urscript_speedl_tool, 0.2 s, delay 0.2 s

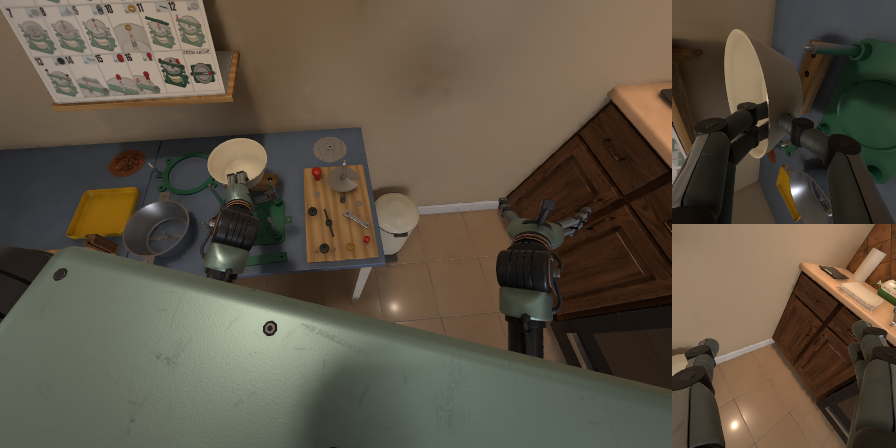R 465 501 294, 62 33 71, 78 -39 -49, 126, tips 0 -75 146, 12 74 147, -12 74 147. L -245 558 396, -24 54 81, 16 84 -51, 0, tips 0 3 143, 12 -14 146, -12 -14 146. Base. Head 13 63. Camera 746, 0 89 45, 100 0 0

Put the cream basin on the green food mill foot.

speedl(in_tool([0.000, 0.001, -0.002, 0.00, 0.00, 0.00]), a=5) # right
rq_move(0) # right
set_thumb([0.000, 0.000, 0.000]) # right
set_index([0.000, 0.000, 0.000]) # right
set_middle([0.000, 0.000, 0.000]) # right
speedl(in_tool([-0.044, 0.188, -0.031, -0.02, 0.02, 0.01]), a=5) # left
rq_move(255) # left
set_thumb([0.000, 0.000, 0.000]) # left
set_index([0.000, 0.000, 0.000]) # left
set_middle([0.000, 0.000, 0.000]) # left
set_base([0.000, 0.000, 0.00])
set_head([0.00, 0.00])
